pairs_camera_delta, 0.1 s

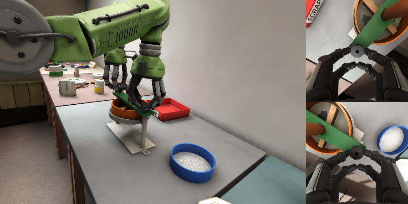R -26 11 498, -11 93 34, 93 22 -29, 28, tips 19 -22 147, 18 22 147, -18 8 141, -18 -8 141. L -152 -64 662, -11 93 34, -27 31 -91, 28, tips 18 22 147, 18 -22 147, -18 -8 141, -18 8 141. Base. Camera 355, 11 -93 -34

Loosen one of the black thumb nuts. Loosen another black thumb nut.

R: position x=-1 y=-1 z=+0 rotation rx=-0.4 ry=+3.3 rz=+1.2 grip=+2 thumb thumb_x=+0 thumb_y=-1 thumb_z=-1 index index_x=+0 index_y=+2 index_z=-1 middle middle_x=+0 middle_y=+2 middle_z=+0 ring ring_x=+0 ring_y=-2 ring_z=+0 | L: position x=+0 y=-1 z=+1 rotation rx=-0.4 ry=+3.2 rz=+1.2 grip=+2 thumb thumb_x=+0 thumb_y=+1 thumb_z=-1 index index_x=+0 index_y=-1 index_z=+0 middle middle_x=+0 middle_y=-3 middle_z=+0 ring ring_x=+0 ring_y=+3 ring_z=+0 | base forward=+0 left=+0 turn_left=+0.0
